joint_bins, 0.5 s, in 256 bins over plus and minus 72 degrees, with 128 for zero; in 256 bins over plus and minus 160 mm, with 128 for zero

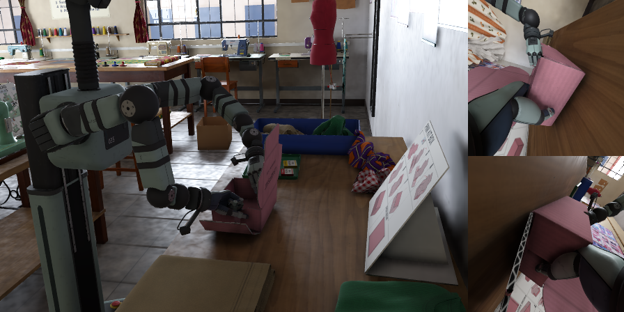R joints 112 9 -3 110 -64 39 -148, 556 -102 46, 92 -1 -40, 1 100 0, 0, tips 13 35 104, 14 44 105, 5 38 53, -9 37 47. L joints 97 46 58 95 8 -17 -123, 551 106 31, 36 -23 -90, -5 96 -27, 5, tips 11 -38 103, 18 -54 103, 3 -56 104, -10 -59 103. Torso joints 645. Base. Camera 869 -1232 577, -27 92 -29, 96 28 -4

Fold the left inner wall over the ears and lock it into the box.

128 128 128 128 128 128 128 1 128 128 128 128 128 128 128 128 128 128 128 128 137 124 122 141 136 154 120 0 130 128 128 128 128 128 128 128 128 128 128 128 128 128 128 128
